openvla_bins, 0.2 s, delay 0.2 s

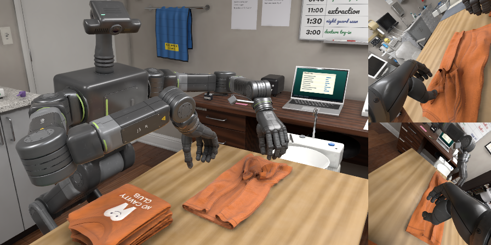R 31 107 944, 2 94 34, 57 -29 77, 34, tips 15 22 124, 21 71 125, 4 72 125, -13 72 122, -27 74 109. L 269 100 1081, 3 98 19, -21 -18 96, 40, tips 15 -20 124, 21 -74 125, 4 -75 125, -12 -75 122, -28 -77 109. Base. Camera 543, -2 -94 -34

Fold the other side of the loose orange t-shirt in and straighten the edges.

128 128 128 128 128 128 90 128 128 128 128 128 128 128 128 128 128 128 128 128 128 128 128 136 131 123 141 132 104 128 128 128 128 128 128 128 128 128 128 128 128 128 128 128 128 128 128
